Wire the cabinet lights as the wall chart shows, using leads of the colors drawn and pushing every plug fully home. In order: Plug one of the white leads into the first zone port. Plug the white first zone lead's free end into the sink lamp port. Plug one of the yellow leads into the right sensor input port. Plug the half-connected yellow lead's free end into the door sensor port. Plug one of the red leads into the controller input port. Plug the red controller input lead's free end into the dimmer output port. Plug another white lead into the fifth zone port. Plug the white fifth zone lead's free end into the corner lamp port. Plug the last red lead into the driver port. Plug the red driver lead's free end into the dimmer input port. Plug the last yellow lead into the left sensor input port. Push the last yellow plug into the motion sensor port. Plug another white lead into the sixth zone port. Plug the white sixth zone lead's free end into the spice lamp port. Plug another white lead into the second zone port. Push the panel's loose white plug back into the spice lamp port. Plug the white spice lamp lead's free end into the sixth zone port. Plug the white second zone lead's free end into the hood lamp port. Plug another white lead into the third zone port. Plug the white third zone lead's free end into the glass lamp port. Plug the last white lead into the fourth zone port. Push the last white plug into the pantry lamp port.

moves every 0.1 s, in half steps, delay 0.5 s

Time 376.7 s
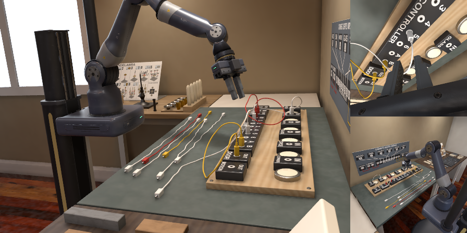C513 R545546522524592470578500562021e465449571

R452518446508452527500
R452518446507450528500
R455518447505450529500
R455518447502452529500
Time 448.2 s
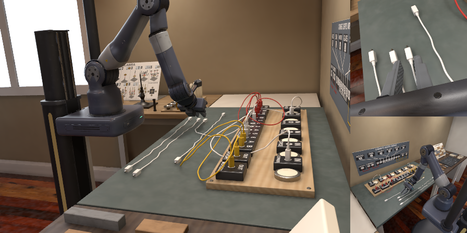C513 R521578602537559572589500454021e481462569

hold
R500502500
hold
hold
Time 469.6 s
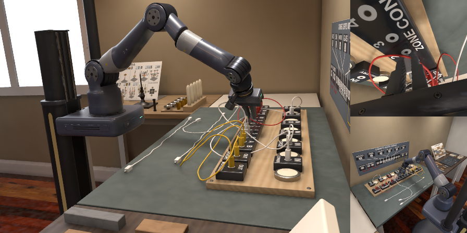C513 R564571552530581551414500551012e486476556

R494514499
R494516499
R496520501
R496522501
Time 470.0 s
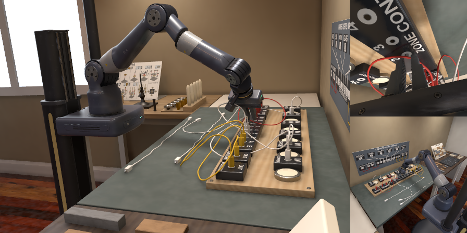C513 R565573552531581551414501551012e487477556

R496520501
R496510501
R496504501
R496502501
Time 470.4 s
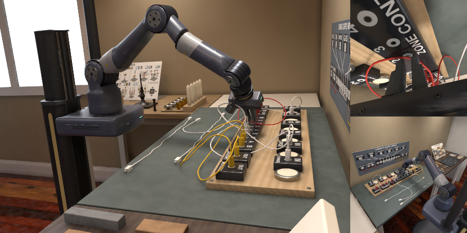C513 R565574552531580551414501551012e487478556

hold
hold
R497498500500500500500
hold
hold
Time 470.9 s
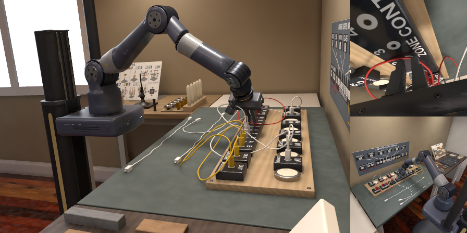C513 R565574552531580551414500551012e487478556

hold
R497498500500500500510
R497498500500500500509
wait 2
R499494498
R493480495498500501500
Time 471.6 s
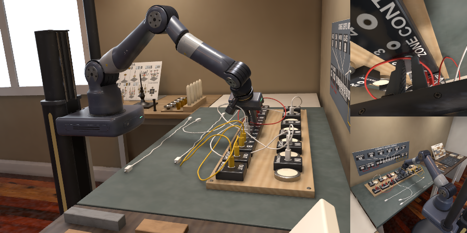C513 R565574552531580551414500551017e487478556

R490462490498502501500
R489448486495514504500
R489438483492526506500
R488434482489540509500
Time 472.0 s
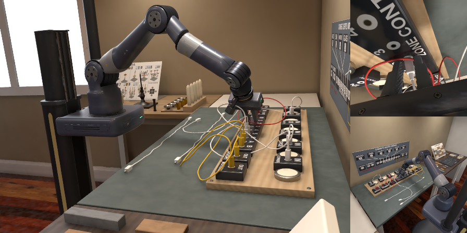C513 R564574551531580551414500551021e487478556

R485436484487548513500
R484436490487552516500
R480440498487554516500
R470454511488554517500
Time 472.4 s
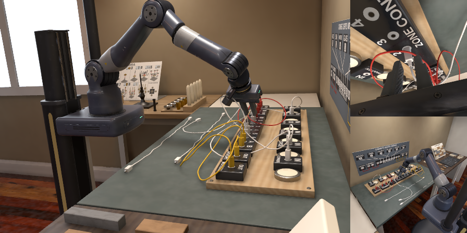C513 R563564549533583545420500560021e482470558

R464468526491554520500
R460478537492554522500
R458490541490554523500
R463502540493554523500
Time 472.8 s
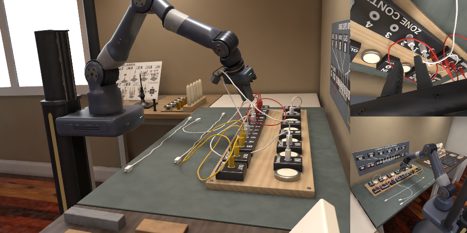C513 R559551546538590524447500585021e473456566

R464506539495554522500
R466512537498554522500
R466512537503554523500
R466512537506554523500
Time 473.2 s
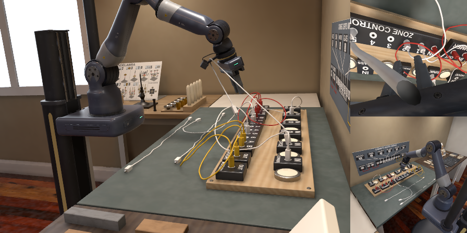C513 R552547553530595507483498599021e467449576

R468514536507554522500
R469514535509552521500
R469514535512550521500
R468514533515552519500
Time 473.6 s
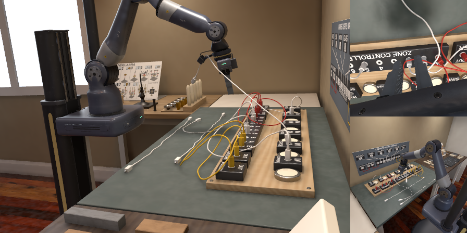C513 R544549562512599497528499596021e467448582

R468512533517552517500
R468512533519552518500
R469514535520550515500
R469514535521550514500
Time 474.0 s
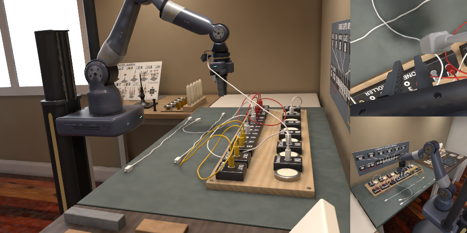C513 R538553570496600503562500579021e470449584

R469512535524550511500
R468512533525550508500
R468512533525548506500
R468514536527548504500
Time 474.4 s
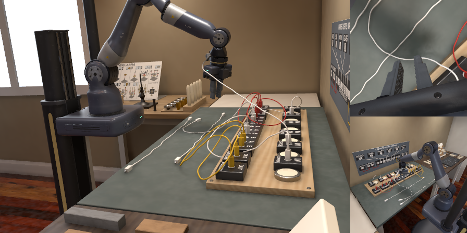C513 R532556576488598518585500553021e472451582

R468514536527550502500
R466514537527550499500
R466514537527548496500
R464516539528548493500
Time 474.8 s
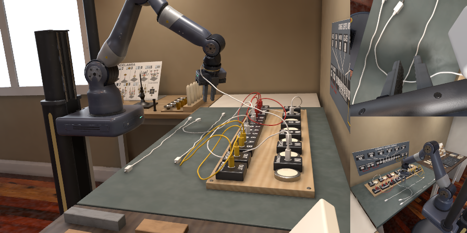C513 R525559585494590542599500514021e470450579

R466516540527548492500
R465520543527548489500
R468524546524548486500
R477530542520544487500
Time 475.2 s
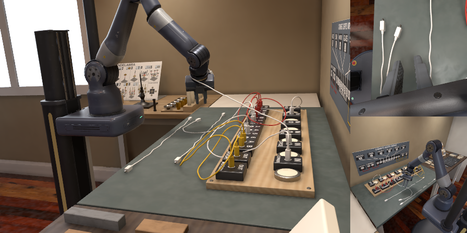C513 R518563593514580559597500478021e465448577

R483536537514538489500
R497540525508526491500
R504540517
R504528512500504497500
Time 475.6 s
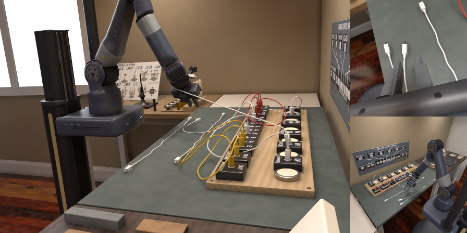C513 R512567601538566565586500450021e466448574

R503514507
R501506504
hold
hold
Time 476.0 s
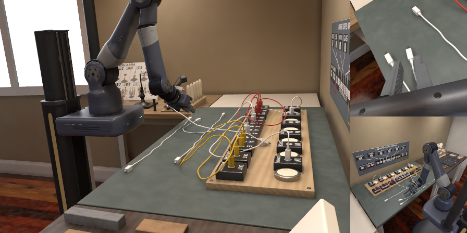C513 R510576607553559561575501434021e477457572

hold
hold
hold
R500498497
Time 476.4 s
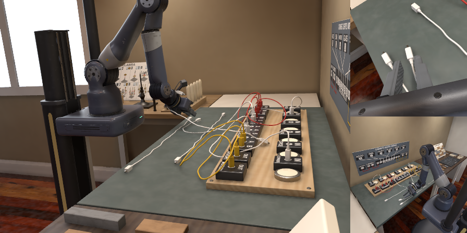C513 R511578609554559560575500434021e479459573

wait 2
R501500502
R511496504
R525494508502500499500
R541490513503502498500
R552490517503502498500
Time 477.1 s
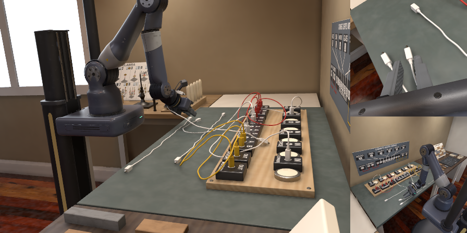C513 R511578608554559560575500434021e479459573

R562490520503502498500
R572494522505502496500
R574496522503502495500
R573496524503504495500
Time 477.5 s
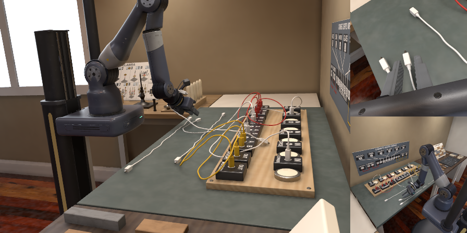C513 R517577610554558561575500433021e480459576

R573498524506504495500
R573502524506504495500
R573504521503504495500
R572504522503502495500
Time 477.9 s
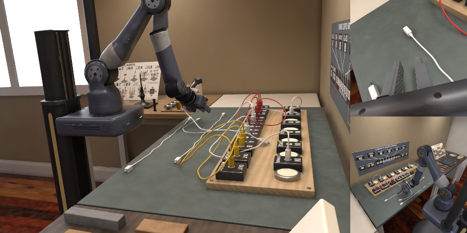C513 R532575615556555562574500433021e484461582

R558506518503502495500
R544506513502500493500
R523502507489490483500
R506500501472480471500
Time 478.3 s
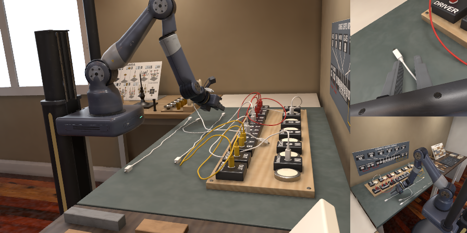C513 R548576620560550562572500431021e489466587

R497498500462472462500
R497498500457466455500
R497498500452462449500
R498498497449462449500
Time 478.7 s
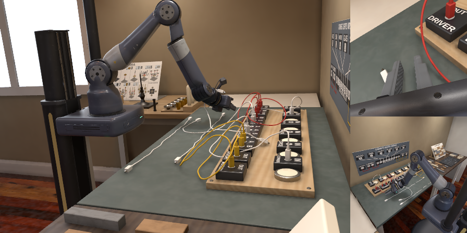C513 R558577624561547563574494433021e493471589

R497498500448462447500
R497498500449460449500
R497498500449460449500
R499498498448460447500
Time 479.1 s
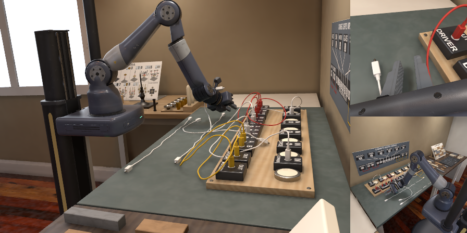C513 R558577624562547563578451460021e493471589

R497498500452462449500
R499498498455464454500
R499498498459468458500
R497498500464474465500
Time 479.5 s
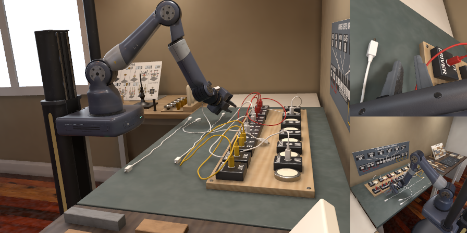C513 R558577624562547563551415513021e493471589

R497498500478486479500
hold
hold
R499498498500498500500
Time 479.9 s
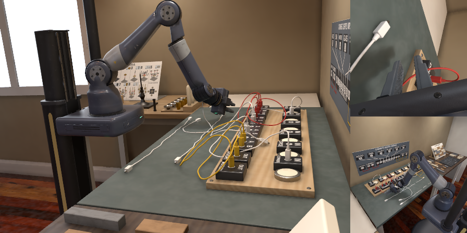C513 R558577624562547563514414550021e493471589

R500494500495494491500
R498490501489490483500
R500486503486486476500
R502482503485484471500
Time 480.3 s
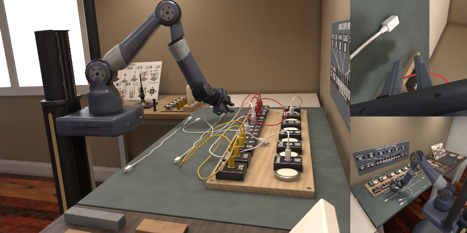C513 R558577624562547562507417556021e493471589

R502482503483484470500
R502482503482486468500
R501482502483486470500
R501482502483486470500
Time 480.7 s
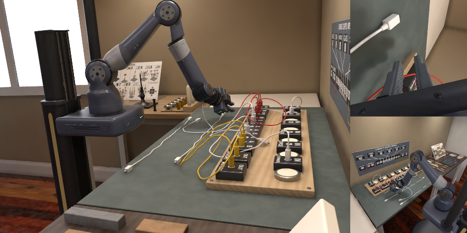C513 R558576624563544564493421561021e493471589

R502482503482486468500
R501484504482488468500
R501484502483488470500
R501484502481488469500
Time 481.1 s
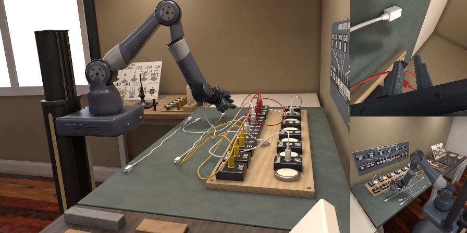C513 R559572625565538566469434569021e493471589

R501482502482488468500
R500482503482490468500
R500484500482492468500
R500486500482492468500
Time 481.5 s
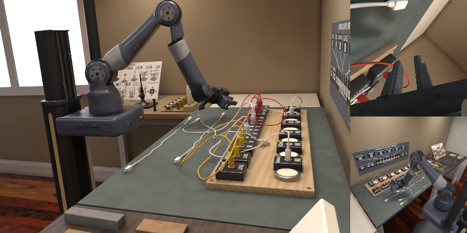C513 R560569626567531568449453572021e493471588

R500486500482490468500
R500486503481492469500
R498488501483494473500
R498490501484494477500
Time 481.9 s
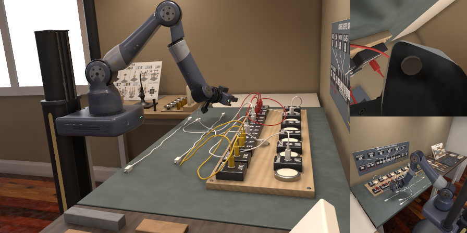C513 R561565626568524569434481572021e493472588

R499494498492498486500
hold
R497500500500500500500
hold
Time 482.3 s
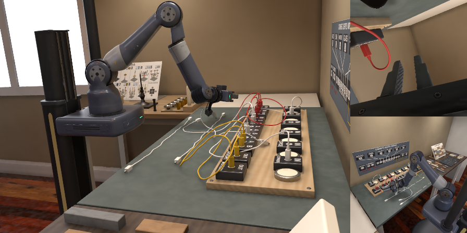C513 R561563627569518570428505569021e494472588

R500496500
R502488503
R506476508
R509462511
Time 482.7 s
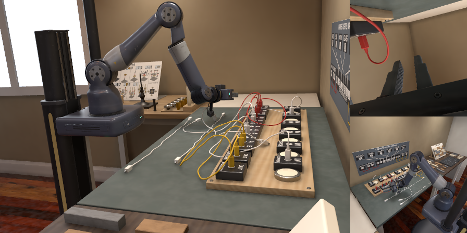C513 R561563627569517570428510569021e494473588

R509448511
R506438508
R502438503
R501448502
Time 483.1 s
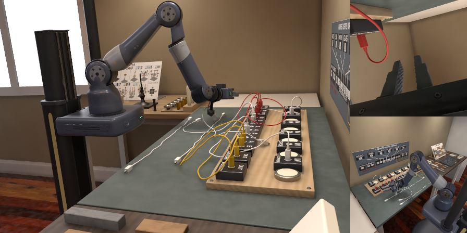C513 R562559628569517570428510569021e493471589

R500464500
R499480498
hold
hold
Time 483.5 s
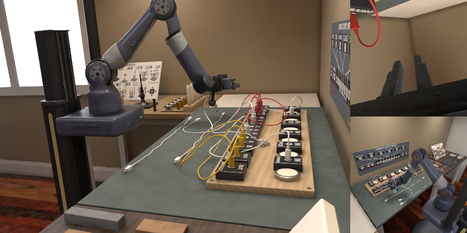C513 R564548629569517570428510569021e486463591

hold
hold
hold
R497516500495500504500
